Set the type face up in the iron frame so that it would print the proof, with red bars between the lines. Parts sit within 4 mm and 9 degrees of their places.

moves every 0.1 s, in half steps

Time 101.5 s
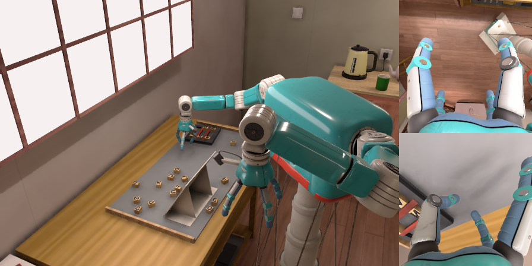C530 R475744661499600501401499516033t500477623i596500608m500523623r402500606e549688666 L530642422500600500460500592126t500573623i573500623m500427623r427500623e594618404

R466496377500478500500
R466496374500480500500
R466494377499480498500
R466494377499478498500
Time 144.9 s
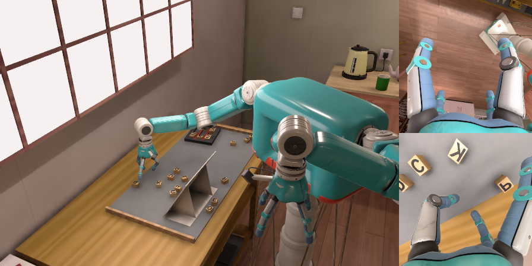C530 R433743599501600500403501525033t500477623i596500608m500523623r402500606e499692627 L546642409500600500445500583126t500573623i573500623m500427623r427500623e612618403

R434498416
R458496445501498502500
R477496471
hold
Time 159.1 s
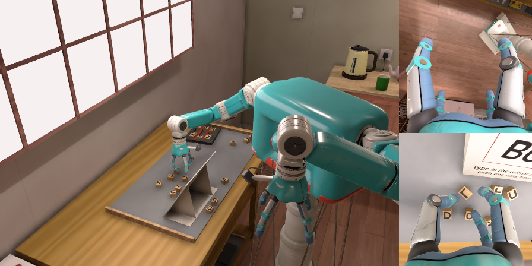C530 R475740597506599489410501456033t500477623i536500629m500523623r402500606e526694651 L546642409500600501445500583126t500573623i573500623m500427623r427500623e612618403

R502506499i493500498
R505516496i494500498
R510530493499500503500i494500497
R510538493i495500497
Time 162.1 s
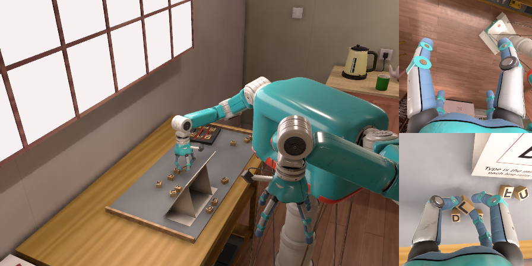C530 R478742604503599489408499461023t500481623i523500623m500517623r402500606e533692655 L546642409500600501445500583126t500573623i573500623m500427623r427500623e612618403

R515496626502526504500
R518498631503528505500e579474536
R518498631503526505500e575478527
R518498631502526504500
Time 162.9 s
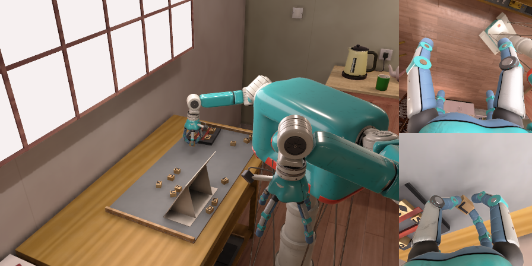C530 R484742662493599490400493501023t500481623i523500623m500517623r402500606e560681666 L546642409500600501445500583126t500573623i573500623m500427623r427500623e612618403

R518498631500526504500
R517500629500526504500
R517500629500526504500
R515498621500524504500
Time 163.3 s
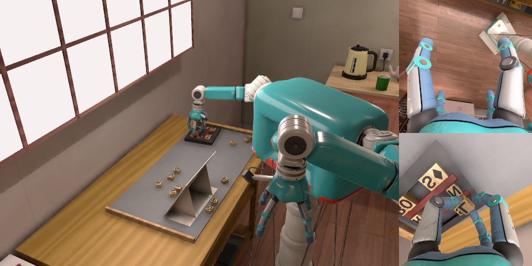C530 R488742691488599491403490520023t500481623i523500623m500517623r402500606e561679667 L546642409500600501445500583126t500573623i573500623m500427623r427500623e612618403

R513498607500522504500
R509498571499516503500
R506498537501508502500
R503498516
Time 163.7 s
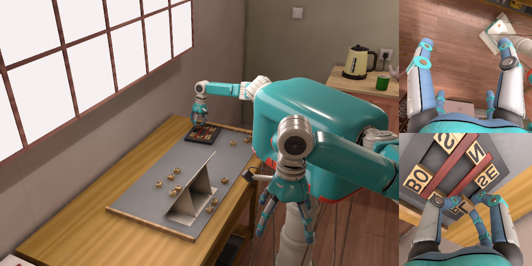C530 R490742707485598492406488532023t500481623i523500623m500517623r402500606e555677668 L546642409500600501445500583126t500573623i573500623m500427623r427500623e612618403

hold
hold
hold
R500502500
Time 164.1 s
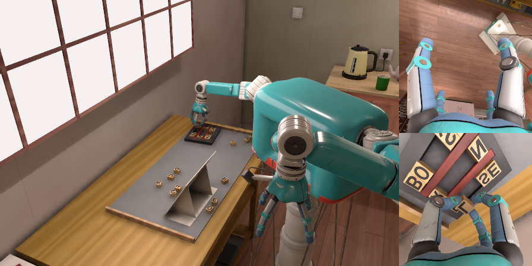C530 R490742708485599493406488532023t500481623i523500623m500517623r402500606e555677668 L546642409500600501445500583126t500573623i573500623m500427623r427500623e612618403

R501504502
R502504504
R502504504499500503500
R501510502
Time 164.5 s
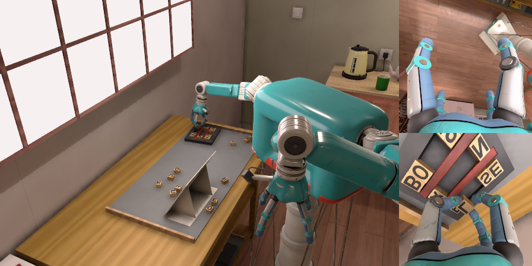C530 R490743708484598492406487532023t500481623i523500623m500517623r402500606e555678668 L546642409500600501445500583126t500573623i573500623m500427623r427500623e612618403

R500516500
R500514500
R501510502
R502506499
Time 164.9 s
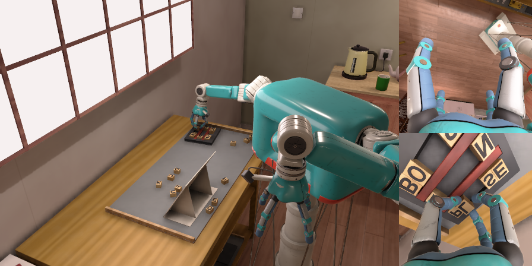C530 R490746708484598492406487532023t500481623i523500623m500517623r402500606e554679667 L546642409500600501445500583126t500573623i573500623m500427623r427500623e612618403

R502502499
R501502502500500496500
R499504503498500492500
R497506504497500488500
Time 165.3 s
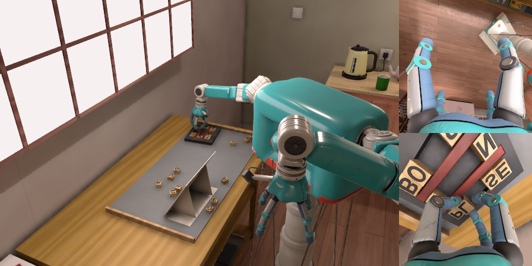C530 R490748709488599491406491532023t500481623i523500623m500517623r402500606e551679667 L546642409500600501445500583126t500573623i573500623m500427623r427500623e612618403

R497506504497500488500
R498502505498500490500
R500502504498498490500
hold
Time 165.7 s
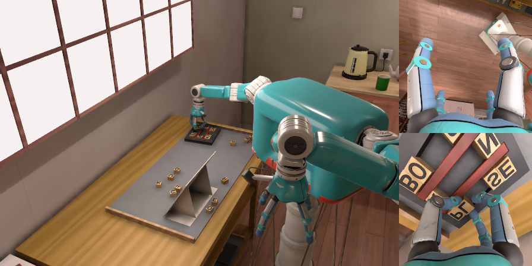C530 R490749710495599489405499531023t500481623i523500623m500517623r402500606e544678667 L546642409500600501445500583126t500573623i573500623m500427623r427500623e612618403

R501498502499500498500
hold
hold
Rt500496500m500506500
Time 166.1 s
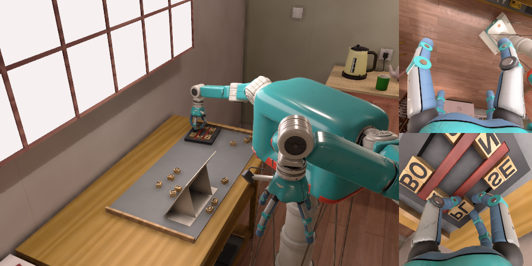C530 R490749710496599489405499531023t500481623i523500623m500517623r402500606e543678667 L546642409500600501445500583126t500573623i573500623m500427623r427500623e612618403

Rt500493500m500509500
Rt500491500m500509499
Rt500496500m500506500
Rt500501500m500501500
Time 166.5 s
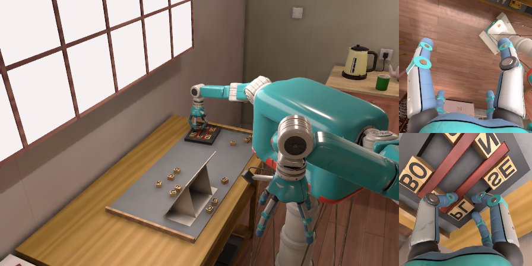C530 R490749710496599489405499531039t500474623i523500623m500526623r402500606e543678666 L546642409500600501445500583126t500573623i573500623m500427623r427500623e612618403

Rt500503500m500498500
Rm500497500
hold
hold
R500490500t500501501
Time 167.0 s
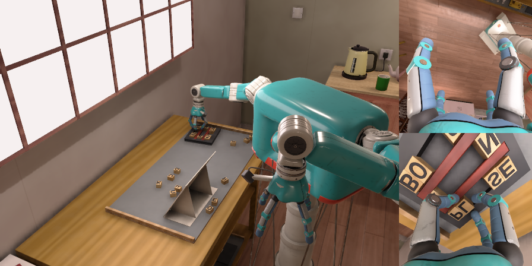C530 R490749710496599489405499531034t500476623i523500623m500523623r402500606e543678667 L546642409500600501445500583126t500573623i573500623m500427623r427500623e612618403

R499478498
R498468490500496500500
R492464475501490502500
R482474442504476503500
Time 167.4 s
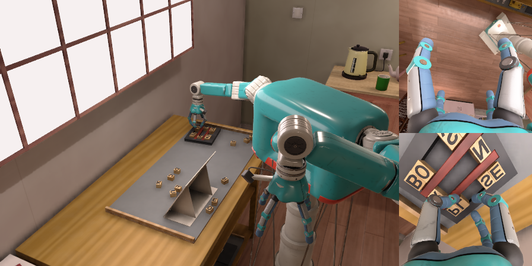C530 R489743707496599489404499528033t500477623i523500623m500523623r402500606e547676668 L546642409500600501445500583126t500573623i573500623m500427623r427500623e612618403

R470490413504464503500
R463498389504456503500
R460498382504450503500
R460498377504448503500
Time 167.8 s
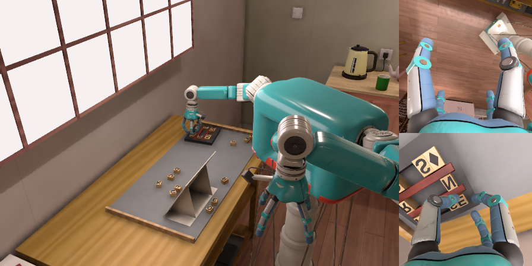C530 R481742684497600492400496496033t500477624i523500623m500523623r402500606e552678668 L546642409500600501445500583126t500573623i573500623m500427623r427500623e612618403

R457498377504450505500
R457498377504450503500
R457498377504448503500
R457498377504448503500
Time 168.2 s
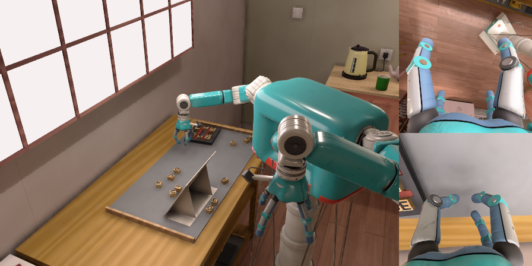C530 R472742657497600494409495458033t500477624i523500623m500523623r402500606e545680666 L546642409500600501445500583126t500573623i573500623m500427623r427500623e612618403

R457498377503450501500
R460498377503450501500
R457498377503448501500
R458498378503448501500
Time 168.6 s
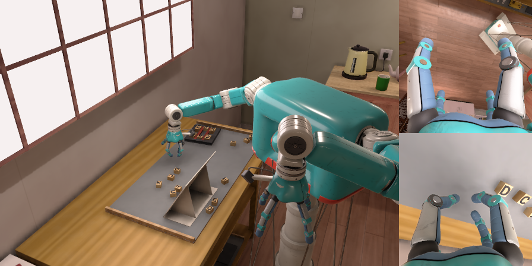C530 R464742633498600496429496430033t500477624i523500623m500523623r402500606e530683660 L546642409500600501445500583126t500573623i573500623m500427623r427500623e612618403

R460498377503450501500
R459498376503450501500
R459498380502450499500
R462498387502452499500
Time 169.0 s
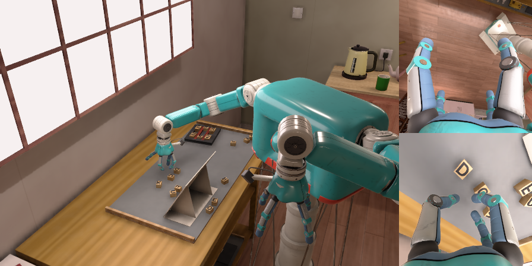C530 R453743603500600499466499406033t500477624i523500623m500523623r402500606e511686647 L546642409500600501445500583126t500573623i573500623m500427623r427500623e612618403

R468498400503458501500
R479498432502474499500
R490496465500486500500
R497496488
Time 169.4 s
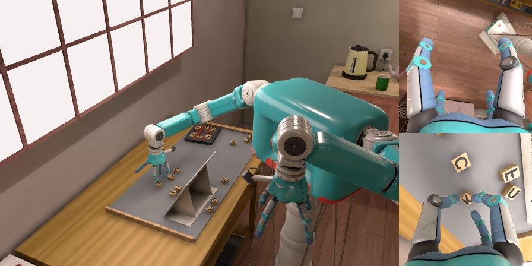C530 R448743587500600500488500401033t500477623i523500623m500523623r402500606e502688636 L546642408500600501445500583126t500573623i573500623m500427623r427500623e612618403

hold
hold
hold
Ri512500501
Ri519500503
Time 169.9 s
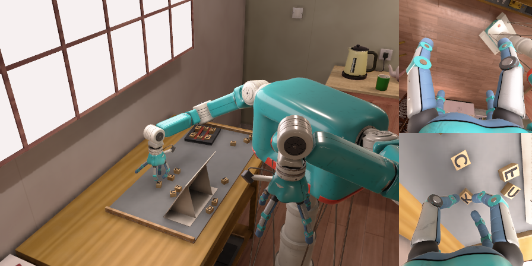C530 R448742587500600500488500401033t500477623i525500623m500523623r402500606e502688635 L546642409500600501445500583126t500573623i573500623m500427623r427500623e612618403

Ri519500503
Ri519500501
Ri520500499
Ri520500498
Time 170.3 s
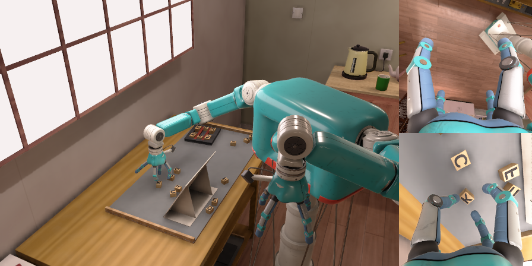C530 R448742587500600500488500401033t500477624i550500626m500523623r402500606e502688636 L546642409500600501445500583126t500573623i573500623m500427623r427500623e612618403

Ri520500496
Ri519500495
Ri519500493
Ri519500492
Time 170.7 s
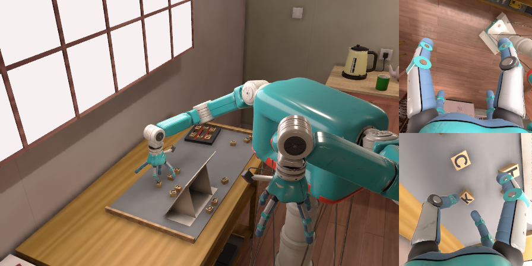C530 R448742587500600500488500401033t500477624i573500621m500523623r402500606e502688636 L546642409500600501445500583126t500573623i573500623m500427623r427500623e612618403

Ri518500490
Ri515500491
R502500499i511500492
R502506499i508500494
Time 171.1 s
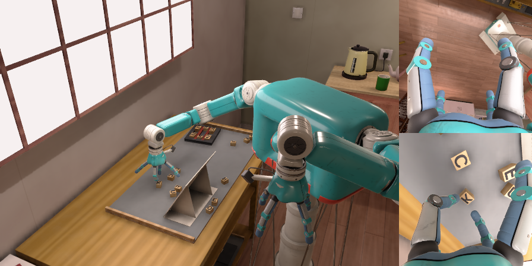C530 R448743587500600500488500401033t500477624i593500611m500523623r402500606e502688635 L546642409500600501445500583126t500573623i573500623m500427623r427500623e612618403

R502512499500498500500i506500496
R503520496
R503526496500498500500
R504526498
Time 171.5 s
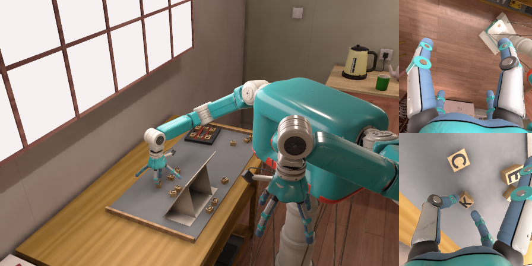C530 R448747586500600500489500401033t500477624i599500606m500523623r402500606e502690634 L546642409500600501445500583126t500573623i573500623m500427623r427500623e612618403

R502520499
R500512500
R500506500
hold
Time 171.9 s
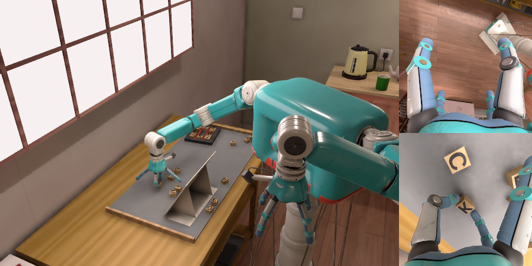C530 R448751586500600500489500401033t500477624i599500606m500523623r402500606e502691633 L546642409500600501445500583126t500573623i573500623m500427623r427500623e612618403

hold
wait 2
Rt500505500m500493501
hold
Rm500494500
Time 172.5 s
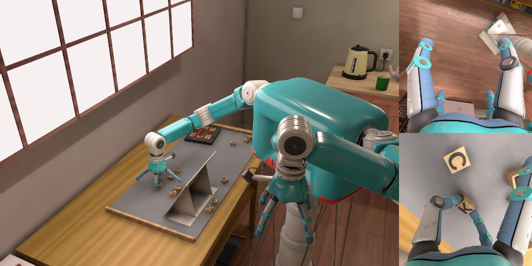C530 R448751586500600500489500401025t500481624i599500606m500519624r402500606e503691633 L546642409500600501445500583126t500573623i573500623m500427623r427500623e612618403

hold
Rt500502499m500495498
Rt500503498m500494497
Rt500503497m500492496
Rt500504497m500492496
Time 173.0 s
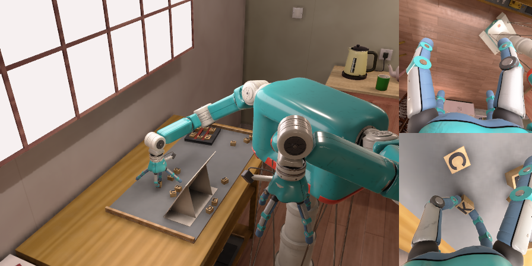C530 R448751586500600500489500401023t500480623i599500606m500517623r402500606e503691633 L546642409500600501445500583126t500573623i573500623m500427623r427500623e612618403

Rt500505497m500492496
Rt500507498m500492496
hold
hold
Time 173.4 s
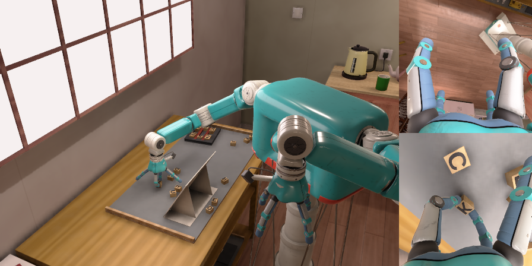C530 R448751586500600500489500401022t500481623i599500606m500517623r402500606e503691633 L546642409500600501445500583126t500573623i573500623m500427623r427500623e612618403

R501488502
R501476502
R502458508
R500446518
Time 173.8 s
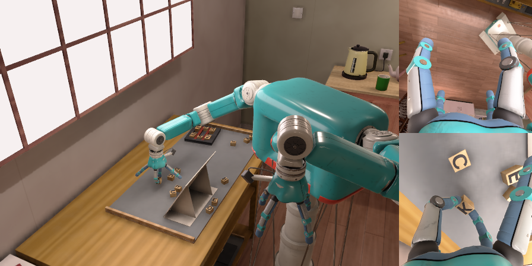C530 R448745587500600500489500401022t500481623i599500606m500517623r402500606e502689635 L546642409500600501445500583126t500573623i573500623m500427623r427500623e612618403

R495446545e506476531
R491454566
R492468559
R495480540
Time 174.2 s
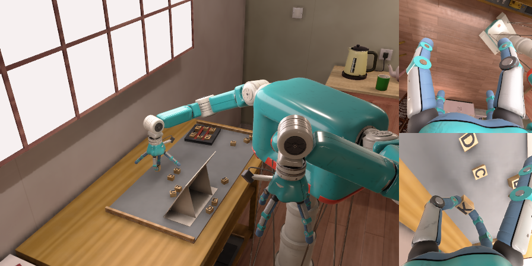C530 R447737597500600500489500401022t500481623i599500606m500517623r402500606e504684642 L546642409500600501445500583126t500573623i573500623m500427623r427500623e612618403

R498490519
hold
R501498502
hold
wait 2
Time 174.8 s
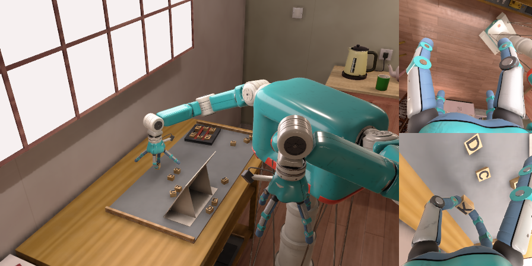C530 R446736600500600500489500401022t500481623i599500606m500517623r402500606e504682643 L546642409500600501445500583126t500573623i573500623m500427623r427500623e612618403

B496500497
B484500488
B469501474
L512492510 B457501463
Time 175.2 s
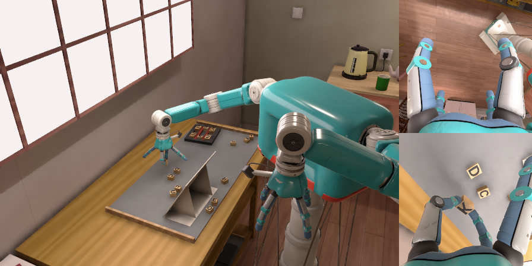C530 R457736612501600501485501401022t500481623i599500606m500517623r402500606e514682650 L548643416501600501448500586126t500573623i573500623m500427623r427500623e614618406

R508494507498500501500 B451500459
B451499456
L495500499 B457498456
B470498462
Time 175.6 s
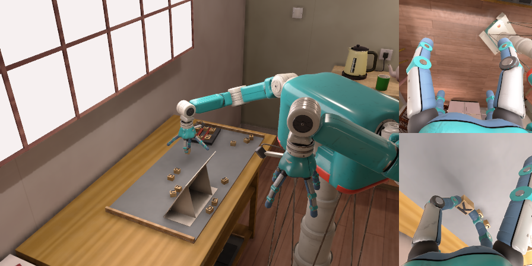C530 R482736633500600500477500403022t500481623i599500606m500517623r402500606e542682667 L556642431500600500456500590126t500573623i573500623m500427623r427500623e620618415

L496500498 B485498472
hold
R494500495 L495502493
hold
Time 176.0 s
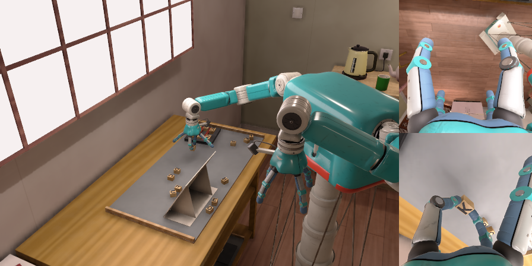C530 R486736639501600500473500404022t500481623i599500606m500517623r402500606e551682672 L552643433501600501459500591126t500573623i573500623m500427623r427500623e616618417

hold
L506494505
hold
hold
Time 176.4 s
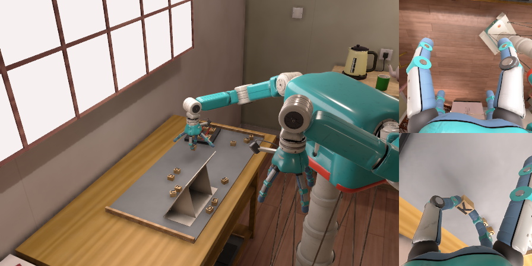C530 R486736639500600500473500404022t500481623i599500606m500517623r402500606e551683672 L552643434501600501459500591126t500573623i573500623m500427623r427500623e616618417

hold
hold
R501490502 B500500500
R501482502
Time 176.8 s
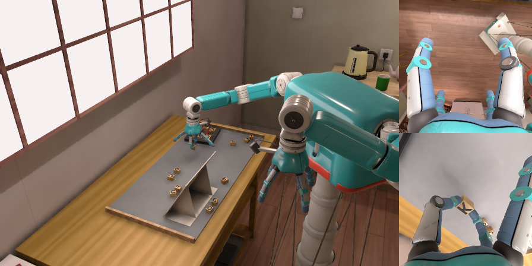C530 R486735640500600500472500404022t500481623i599500606m500517623r402500606e551682673 L552642434500600500460500591126t500573623i573500623m500427623r427500623e616618417

R502480503500504500500
R508486511500510500500
R517498535501530502500
R530506560501554504500
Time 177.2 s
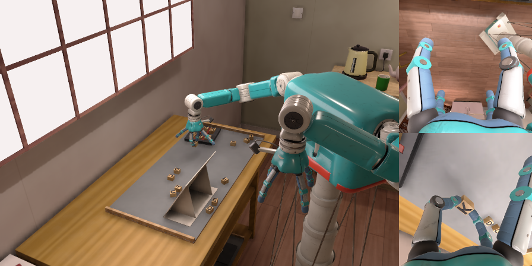C530 R489734645499600500457500410022t500481623i599500606m500517623r402500606e553681675 L552643434501600501460500591126t500573623i573500623m500427623r427500623e616618417

R540512582500572507500
R547514594500584507500
R549514600499590506500
R549514600497590507500
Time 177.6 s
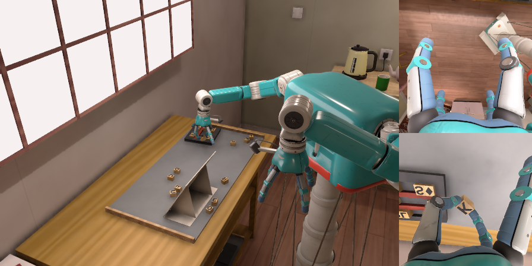C530 R499737665495600501412496453022t500481623i599500606m500517623r402500606e570682683 L552642434501600501460500591126t500573623i573500623m500427623r427500623e616618417

R550516602499590508500e579520511
R549516600497590510500
R544514591496582508500
R538512578495570506500
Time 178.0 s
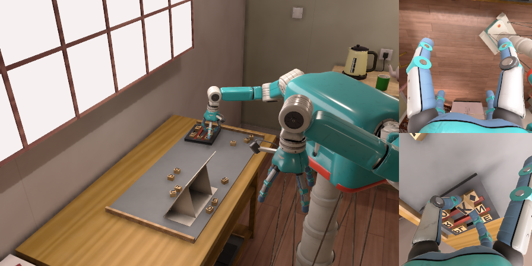C530 R509741686490599503402489516022t500481623i599500606m500517623r402500606e585686684 L553642434500600501460500591126t500573623i573500623m500427623r427500623e616618417

R526508550496546505500
R513504525500524503500
R504500509500510500500
R502498503
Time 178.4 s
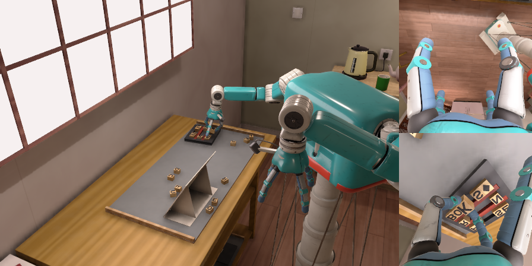C530 R511742692489599504407488534022t500481623i599500606m500517623r402500606e590687684 L552642434500600501460500591126t500573623i573500623m500427623r427500623e616618417

hold
hold
R493498500500496500500
R487498502499496498500
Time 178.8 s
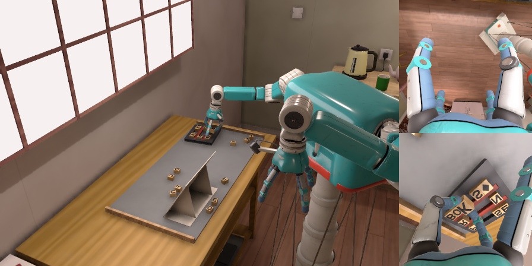C530 R510742692489599503406488532022t500481623i599500606m500517623r402500606e589687684 L553642434500600500460500591126t500573623i573500623m500427623r427500623e616618417

R485498503499496498500
R486498505499494498500
R492498503
hold
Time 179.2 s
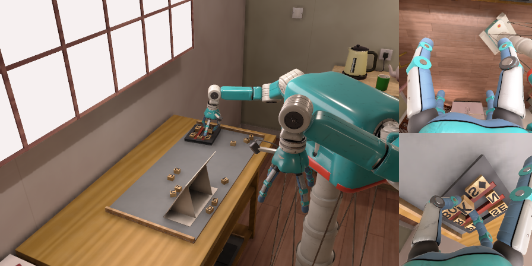C530 R508742693490599503405490529022t500481623i599500606m500517623r402500606e585686684 L552642434500600500460500591126t500573623i573500623m500427623r427500623e616618417

hold
R500500500500502500500
R497504500
R497504500499502498500
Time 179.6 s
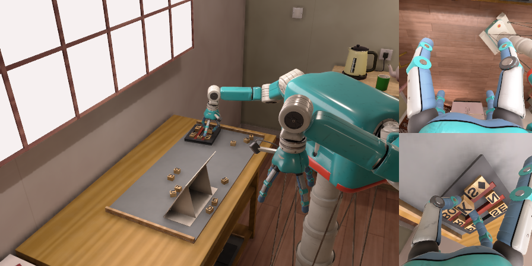C530 R507742692490599503405490530022t500481623i599500606m500517623r402500606e585687683 L552642434500600500459500591126t500573623i573500623m500427623r427500623e616618417

R498504501500502497500
R500510503
R501516502
R500514500
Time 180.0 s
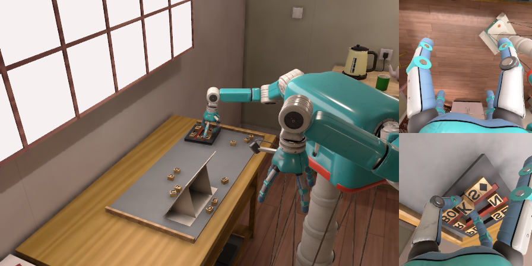C530 R507746693491600503405491531022t500481623i599500606m500517623r402500606e584688683 L552642434500600500460500591126t500573623i573500623m500427623r427500623e616618417

R500510500
R503506500
R504502499
R502502499499500496500
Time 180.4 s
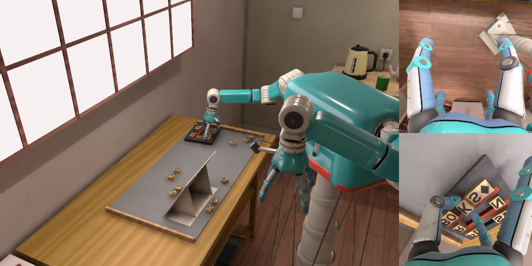C530 R507747692492600503405491531022t500481623i599500606m500517623r402500606e584688682 L552642434500600500460500591126t500573623i573500623m500427623r427500623e616618417

R499502498497500492500
R496504498498500490500
R496504498496500488500
R497502500496500488500
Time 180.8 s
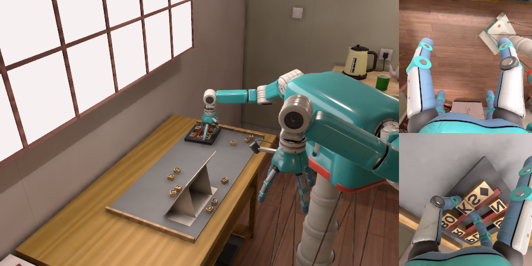C530 R507748692499600501405499531022t500482623i599500606m500517623r402500606e579688682 L552642434500600501460500591126t500573623i573500623m500427623r427500623e616618417

R497500500497500492500
R497498500498500497500
R499498498499500498500
hold
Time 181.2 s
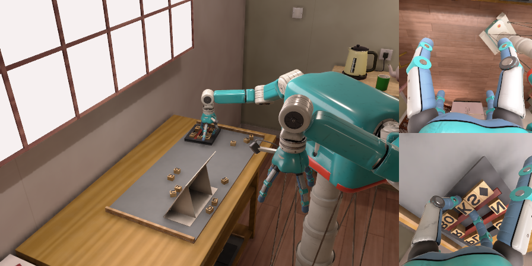C530 R506749692503600499405503531022t500481623i599500606m500517623r402500606e576688681 L553642434500600500460500591126t500573623i573500623m500427623r427500623e616618417

hold
Rt500492500m500508500
Rt500487499m500509499
Rt500485499m500508499
Rt500497500m500504500
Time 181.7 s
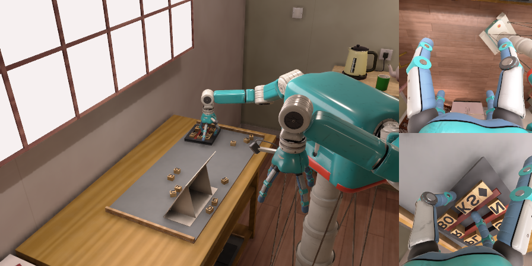C530 R506749692503600499405503531043t500468622i599500606m500525622r402500606e576688681 L552642434500600501460500591126t500573623i573500623m500427623r427500623e616618417

Rt500505501m500500501
Rt500508501
Rm500498501
Rt500503500
